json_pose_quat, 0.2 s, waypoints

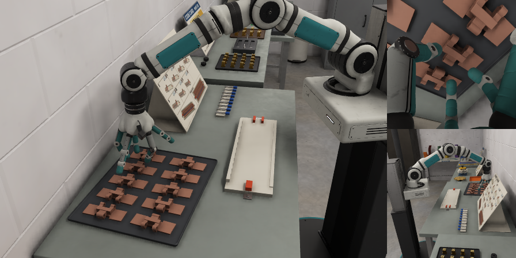R 749 95 52, 2 6 -100, 72 -69 -2, 54, tips 0 -35 147, 113 -37 129, 21 28 146, -21 28 146, -113 -37 129. Base. Camera 682 1087 703, -9 -86 -50, -99 11 -2
{"arm": {"position": [0.749, 0.095, 0.052], "rotation": [0.022, -0.919, -0.393, -0.021], "gripper": 0.054, "thumb": [0.000, -0.035, 0.147], "index": [0.113, -0.037, 0.129], "middle": [0.021, 0.028, 0.146], "ring": [-0.021, 0.028, 0.146], "little": [-0.113, -0.037, 0.129]}, "base": [0.000, 0.000, 0.000]}

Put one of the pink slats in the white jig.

{"arm": {"position": [0.749, 0.095, 0.037]}}
